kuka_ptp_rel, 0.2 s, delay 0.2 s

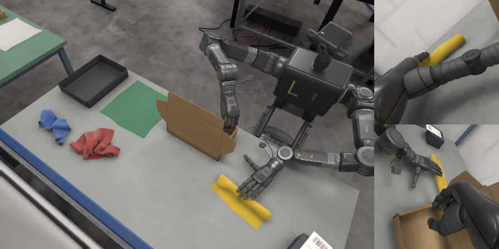R joints -46 118 77 107 109 -64 1, 493 -221 1005, 0 0 -100, 71 70 0, 25, tips 15 27 124, 21 67 125, 4 67 125, -13 67 121, -28 69 109. L joints 98 22 -107 96 12 -55 96, 639 -18 815, 47 -15 -87, -83 26 -50, 96, tips 122 -2 32, 26 -139 102, 4 -145 110, -17 -139 103, -38 -120 89. Torso joints 173. Base. Camera 1171 -32 1883, -51 -31 -80, -55 83 3

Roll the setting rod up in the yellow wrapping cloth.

R: GRIP(25.7)
L: PTP_REL {A1 -0.13, A2 -0.89, A3 0.07, A4 -2.61, A5 0.49, A6 1.66, A7 -0.55}
